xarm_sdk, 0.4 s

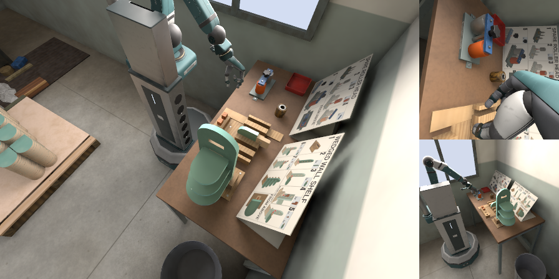R 40 -383 162, -48 -18 -86, 63 -75 -20, 20, tips 15 22 124, 16 71 125, 6 43 74. Base. Camera -615 -696 900, 40 29 -87, 55 -83 -2
arm.set_servo_cartesian([40.0, -383.1, 161.8, -166.8, 28.1, 46.5])
arm.set_gripper_position(174)
arm.move_thumb(15.1, 22.4, 124.2)
arm.move_index(15.6, 70.6, 125.2)
arm.move_middle(6.3, 43.4, 74.1)
base.move(0.0, 0.0, 0.0)

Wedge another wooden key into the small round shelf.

arm.set_servo_cartesian([-11.0, -390.7, 151.3, -173.1, 24.7, 27.5])
arm.set_gripper_position(175)
arm.move_thumb(15.2, 22.4, 124.2)
arm.move_index(15.5, 70.8, 125.2)
arm.move_middle(6.2, 44.0, 73.9)
